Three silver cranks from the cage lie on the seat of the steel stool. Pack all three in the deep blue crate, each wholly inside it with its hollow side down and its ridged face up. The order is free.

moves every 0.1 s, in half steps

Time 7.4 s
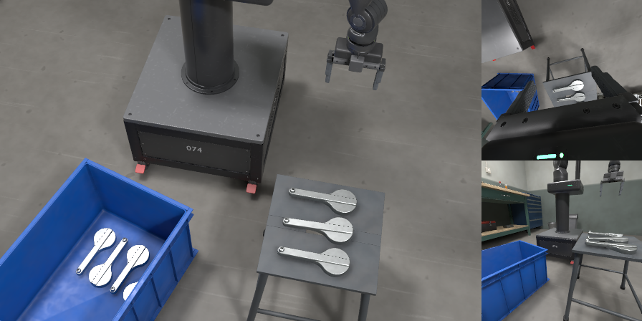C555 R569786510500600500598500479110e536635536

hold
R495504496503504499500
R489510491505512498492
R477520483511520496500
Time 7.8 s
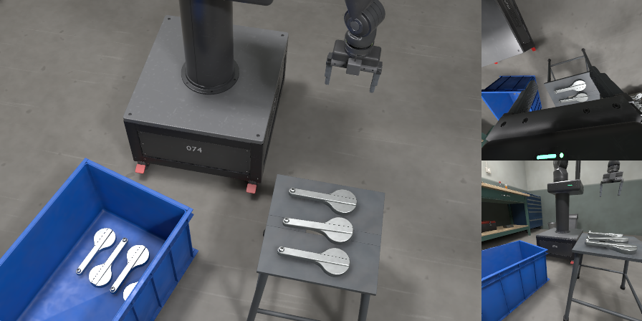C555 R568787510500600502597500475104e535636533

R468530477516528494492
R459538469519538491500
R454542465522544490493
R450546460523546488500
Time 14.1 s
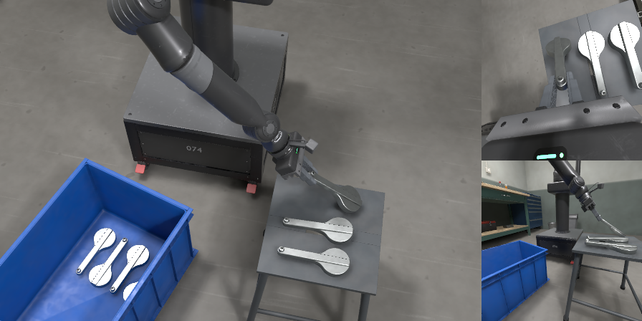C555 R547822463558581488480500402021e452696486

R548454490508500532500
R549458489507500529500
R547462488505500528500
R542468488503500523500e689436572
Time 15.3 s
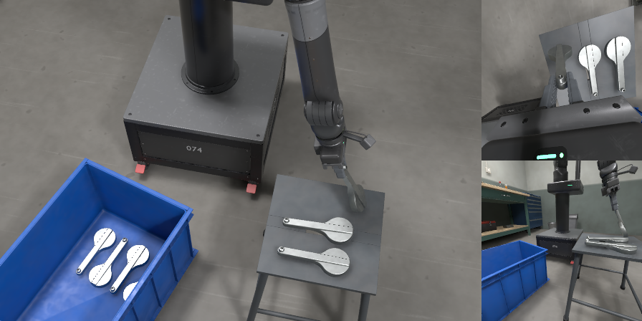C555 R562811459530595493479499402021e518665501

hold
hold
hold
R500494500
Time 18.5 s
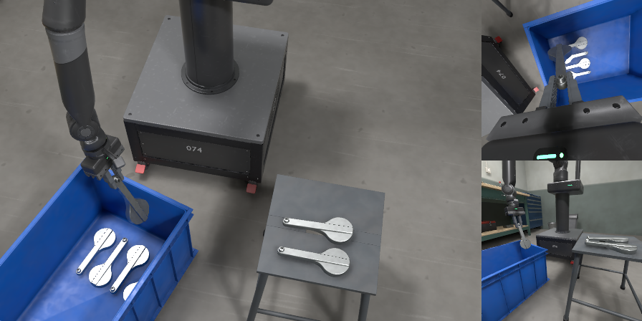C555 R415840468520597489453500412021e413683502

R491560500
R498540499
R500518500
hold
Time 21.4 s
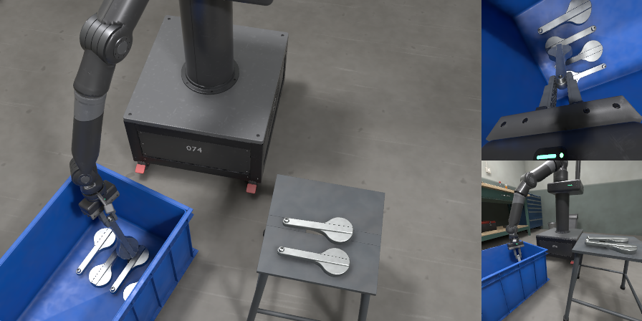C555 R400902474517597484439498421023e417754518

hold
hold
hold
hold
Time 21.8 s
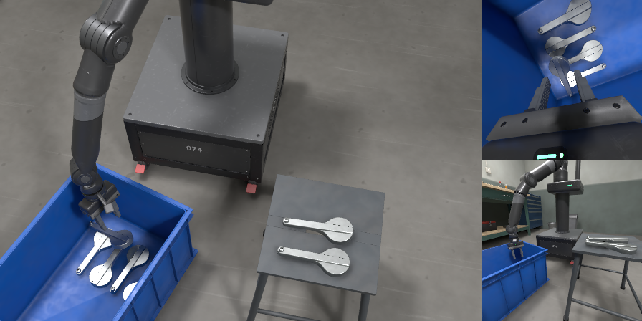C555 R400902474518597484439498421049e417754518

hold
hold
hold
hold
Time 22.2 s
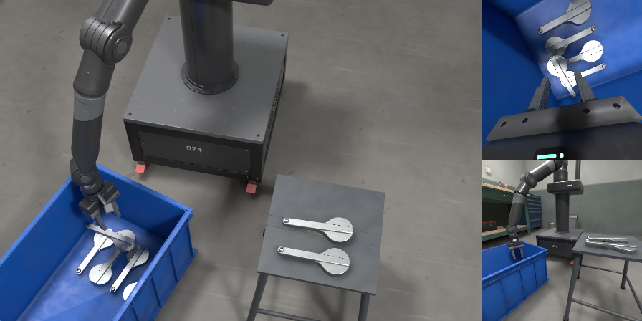C555 R400902474518597484439498421049e417754518

hold
R501482498
R501460494
R500434489
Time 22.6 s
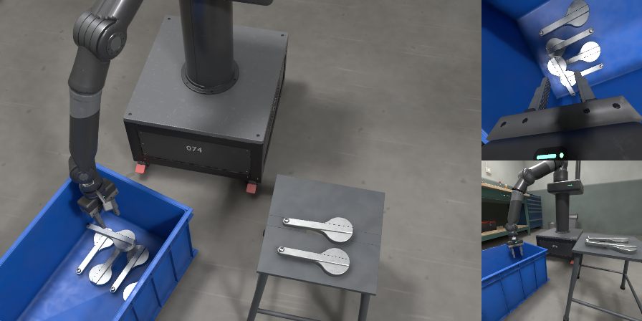C555 R400896473517597484439498421049e415749516

R507416490501500498500
R515396485500498496500
R523384482498496495500
R537380479496494494500
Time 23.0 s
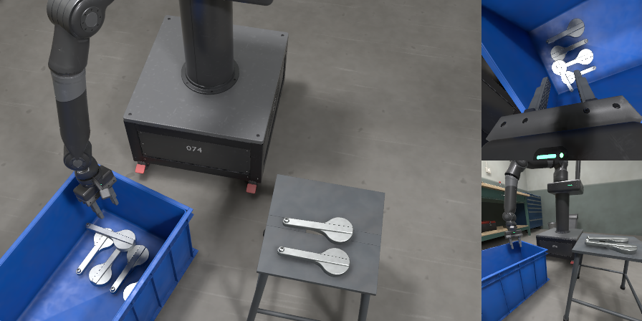C555 R403877470519597483439498420049e407726510

R552382477497494492500
R568390475496492489500
R577398475494490489500
R590410474493488486500
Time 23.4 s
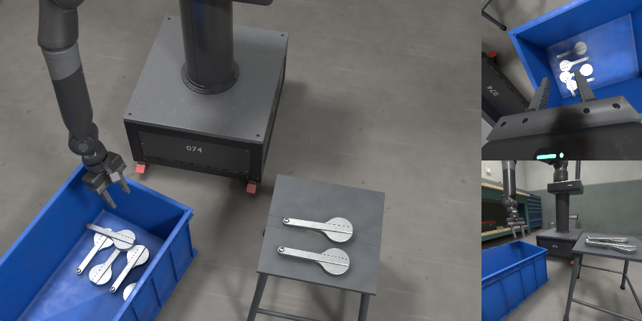C555 R418852465527594480445499417049e403703508

R601418474492488483500
R612430475491488481500
R616440475491486481500
R624452476491486481500e500492500
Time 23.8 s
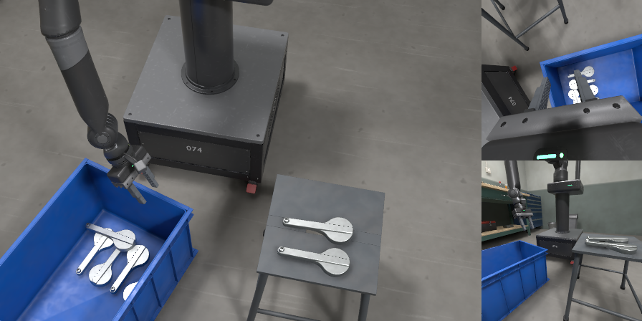C555 R441838459541589478453500412049e403693508

R627460475491486481500e501506498
R628470478491484481500e507518494
R630474478492484479500e515524487
R630476478492484479500e521530483
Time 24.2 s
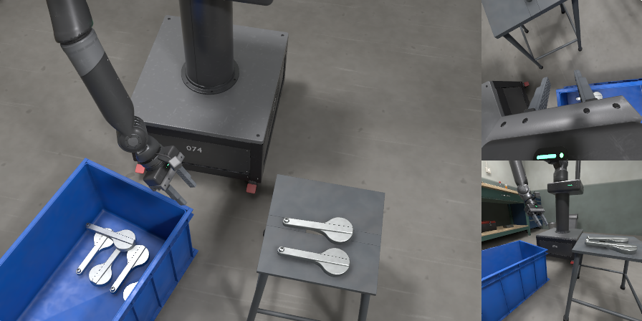C555 R468831455555580478463500407049e405695506

R630478478492486479500e526534481
R630478478492486479500e531536479
R631480481494486480500e536540477
R627488479495488481500e544544474
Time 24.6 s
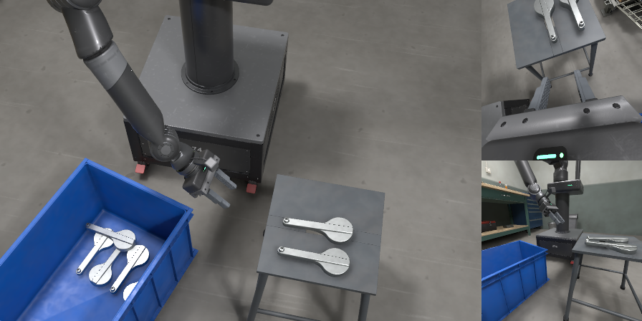C555 R496827450569570481473500404049e412702502

R623498478496490483500
R609506480496492489500
R588512484496496494500
R560514487
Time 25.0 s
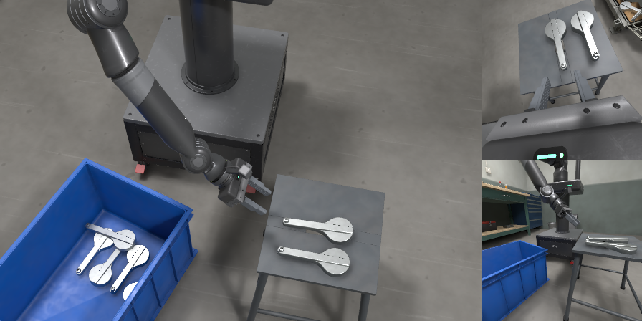C555 R515828447574565483477500403049e423711496

R541512492501500498500
R519506495
hold
R498500499
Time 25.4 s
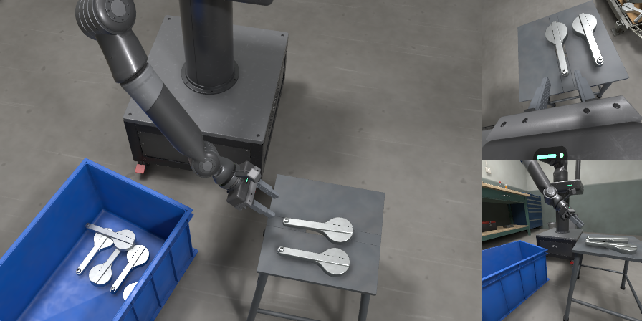C555 R521830446574565483477500403049e427713494

hold
R501502498498500499497
R510510498498498499497
R519522495
R531536494
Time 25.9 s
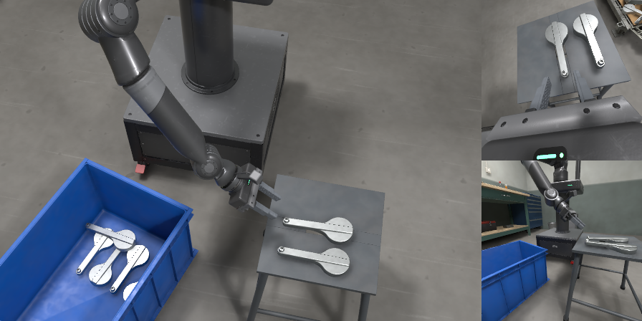C555 R523832445575564483478500402046e429716494

R539546491500500500496
R542550490
R540548489
R530538491
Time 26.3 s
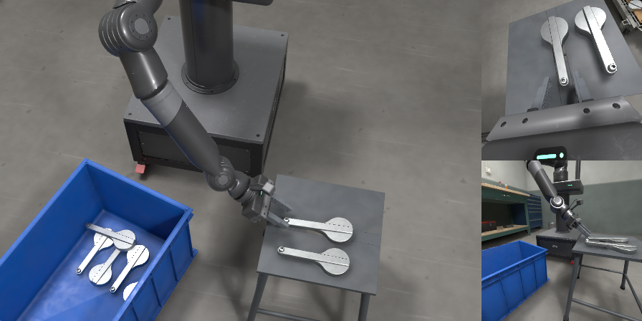C555 R530841443575564483478500402042e439726493

R522524494500498500500
R510512498
hold
R500502500
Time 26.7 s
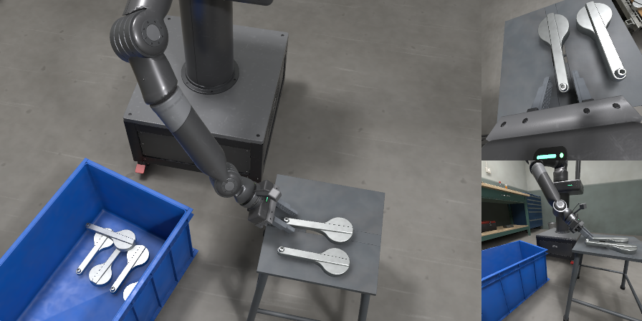C555 R534845442575564484480500402042e443728492

R500502500499502502496
hold
R499502502500500500496
hold
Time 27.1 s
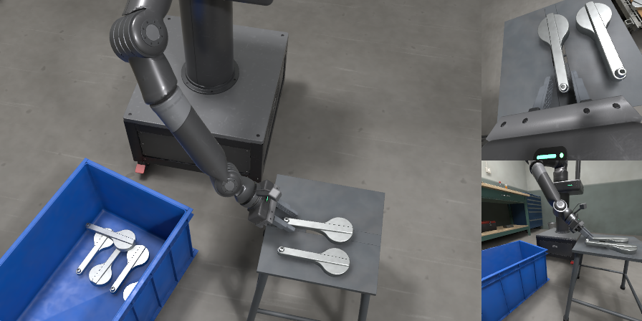C555 R534845442575564484479500402038e443729492

R500502500499500502496
hold
R500502500500500500496
R499502502500500500500
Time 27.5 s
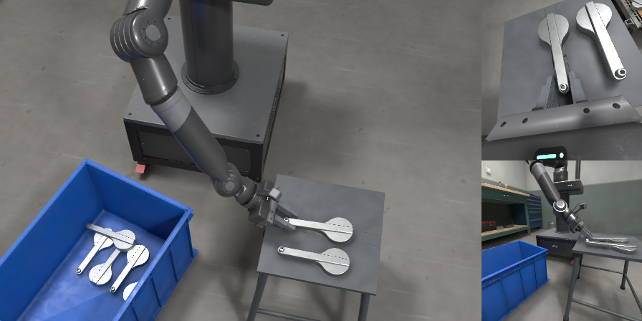C555 R534845442575564484479500402030e443729492

R497502501499500502496
hold
R500502500500500500496
hold
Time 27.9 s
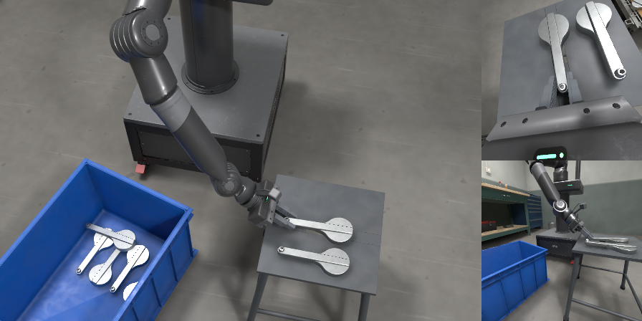C555 R534845442575564484479500402022e443728492

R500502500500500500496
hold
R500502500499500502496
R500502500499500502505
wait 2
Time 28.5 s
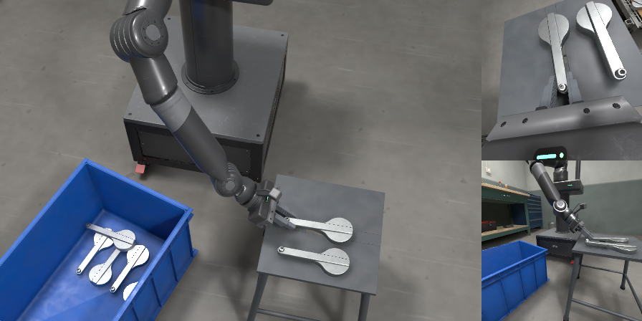C555 R534845442575564484479500402021e443728492

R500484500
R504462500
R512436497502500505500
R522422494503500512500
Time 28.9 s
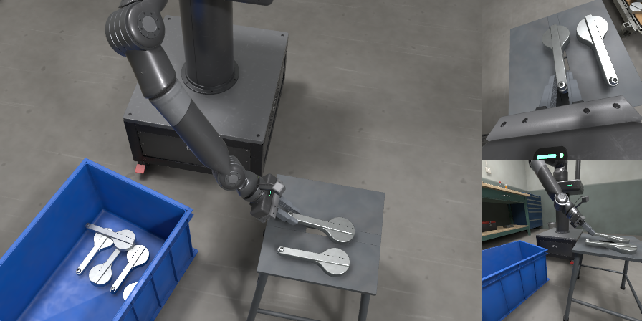C555 R535836442573566484479500402021e442722491

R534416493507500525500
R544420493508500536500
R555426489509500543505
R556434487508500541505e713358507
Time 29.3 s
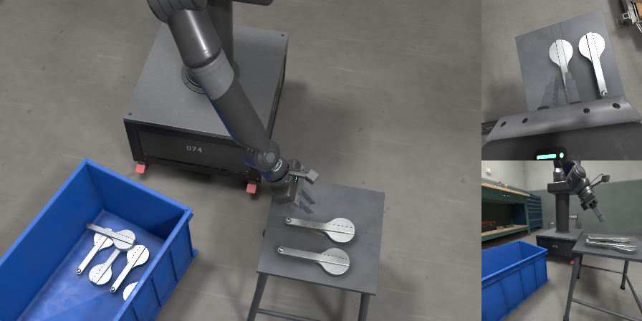C555 R543823441557581488479500402016e467691484

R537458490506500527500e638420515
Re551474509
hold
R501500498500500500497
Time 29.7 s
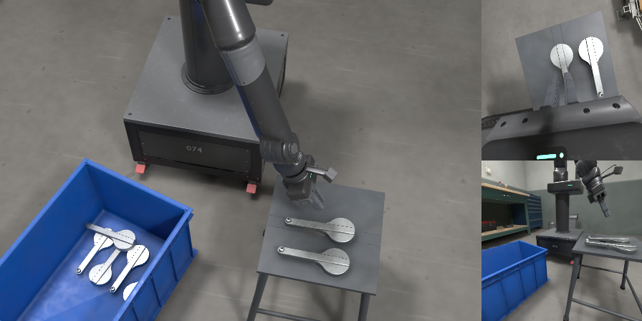C555 R548818440547588490479500402007e484681486

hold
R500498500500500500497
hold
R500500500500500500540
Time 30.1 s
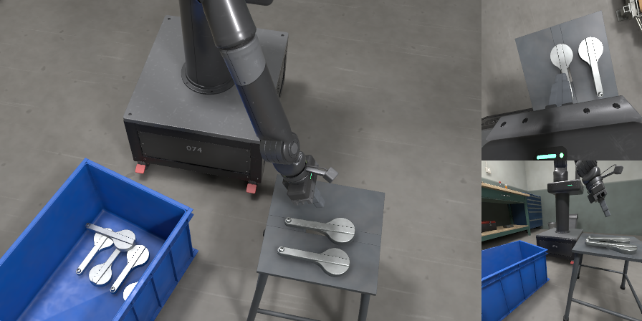C555 R548817439547588490479500402000e485681486

R490506502501500503540
R479510504501500507540
R462518507501498512540
R449524511502498516540
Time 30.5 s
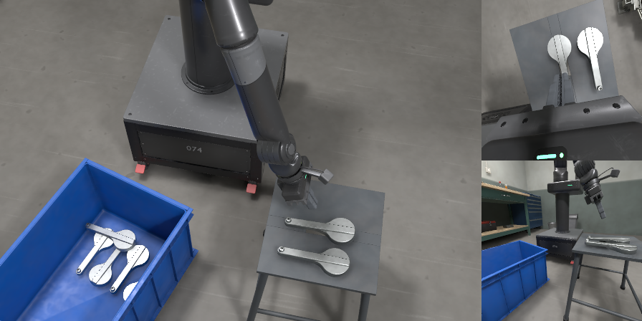C555 R542821441542590491480500402008e486681487

R443526510504500517540
R446524509504500517535
R455520508502498514500
R470514509502498510500
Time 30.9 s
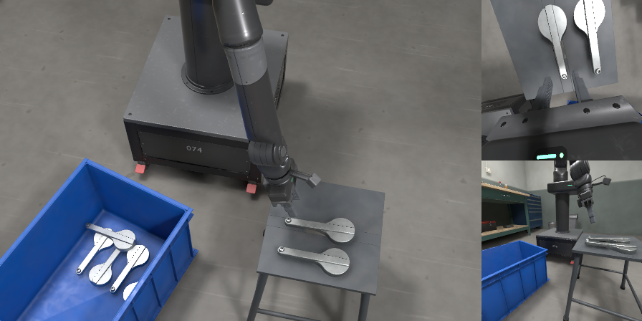C555 R532825442532595493480500402044e491680488

R483508504502500505500
hold
R498500499
hold
R500500500
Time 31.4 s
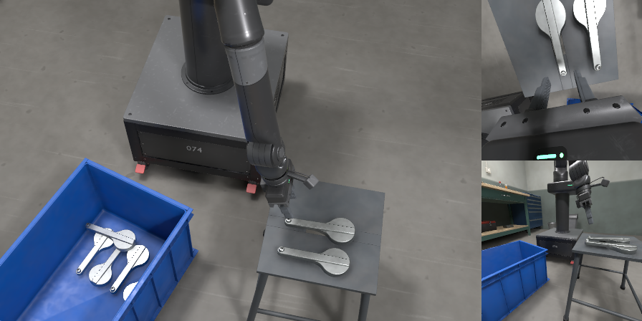C555 R530826443531595494480500402048e492681488

R502512501
R506528501500502500496
R511548500
R513560499500502500495
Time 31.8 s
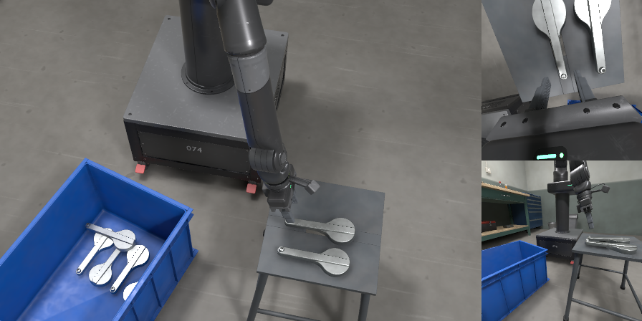C555 R532831443531595494479500402048e493686487

R515566500
R516564498500502500496
R513552499
R509538500498502499500
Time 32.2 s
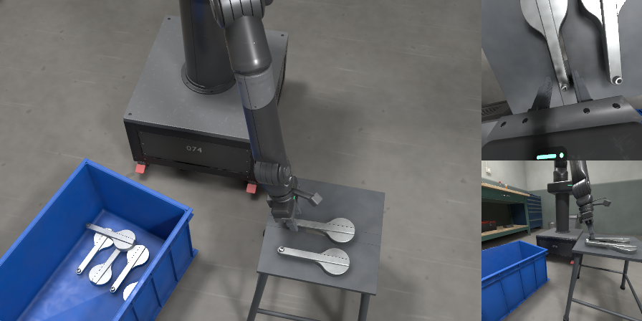C555 R535845443530595494478501402040e496699487

R505520498
hold
R500502500499502502495
hold
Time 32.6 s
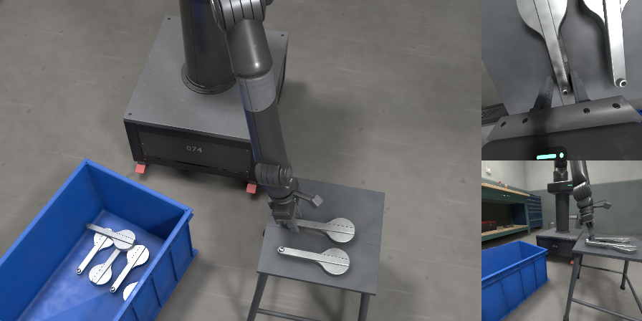C555 R535847443530595493477500403035e497701488

R498500499500500500495
hold
R500500500500500500495
R502500501
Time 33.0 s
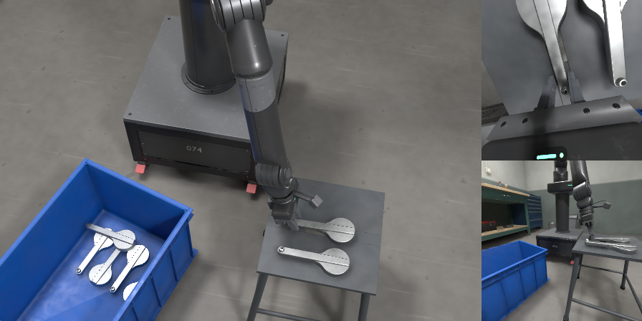C555 R535847443530595493477500403025e497701488

R500500500500500500495
hold
R500500500498500499495
hold
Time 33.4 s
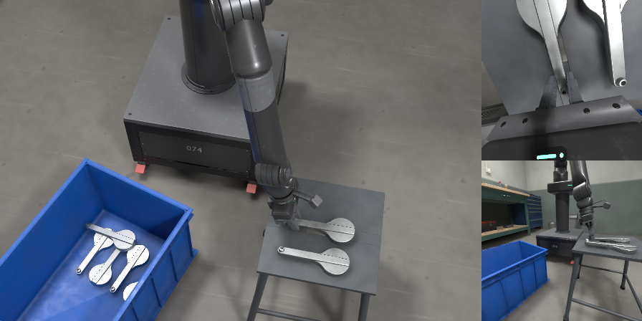C555 R535847443530595493477500403021e497701488

R500500500500500500495
R500502500500500500504
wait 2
R503486499
R504468500
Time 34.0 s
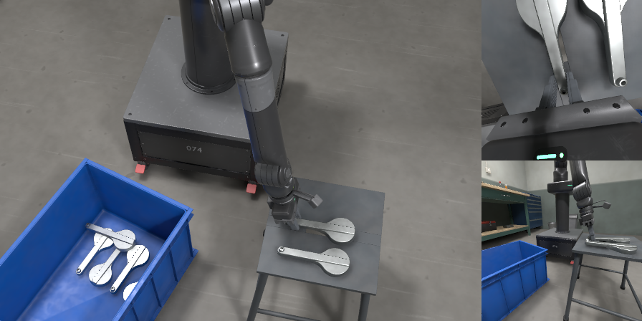C555 R535847443530595493477500403021e497701488

R511444496
R517430496
R529418493
R541416492
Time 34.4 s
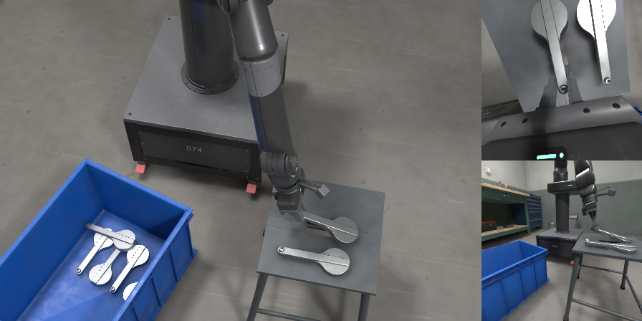C555 R538835442530595492477500403021e500688489

R554418487
R561426485
R561440485
R556454487
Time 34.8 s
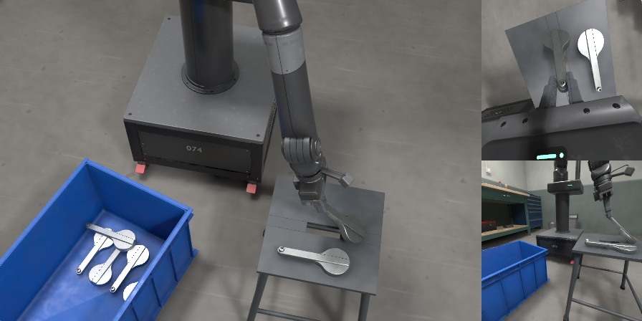C555 R550818439530595493477500403021e510678494

R545470492
R532482492
R517492496
hold
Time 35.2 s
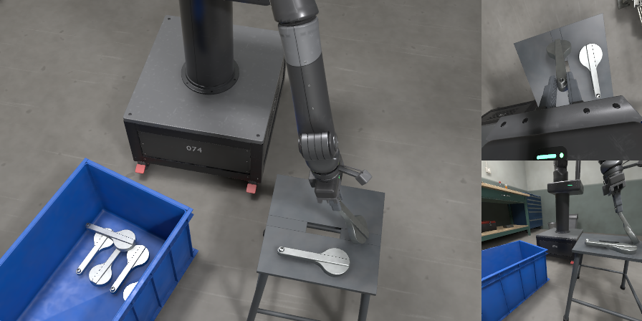C555 R558813437530595493477500403021e516677497

hold
hold
R501498498500500500490
hold
hold
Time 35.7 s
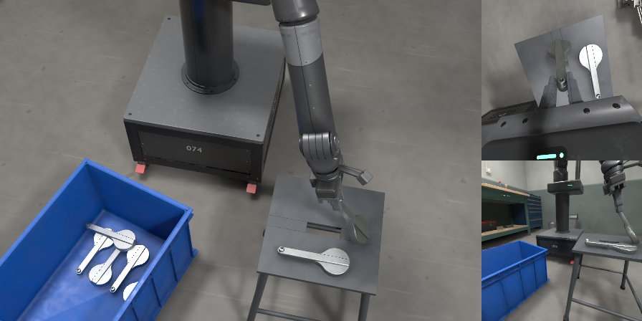C555 R558813437530595493477500403021e516677497

R497496501
R493482501
R487464501
R470448504500504500500
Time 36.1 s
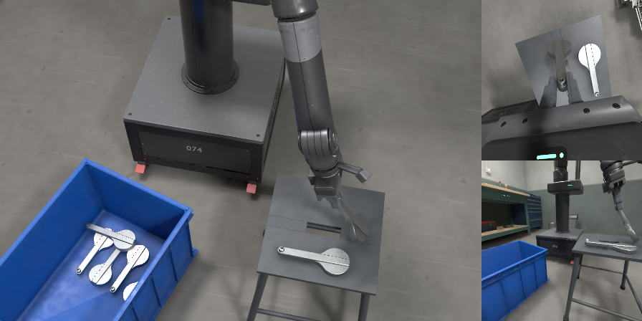C555 R557811437530595493477500403021e515673497

R448440508499506502500
R416454513501508503500
R389476519503512503500
R373492521503514503500
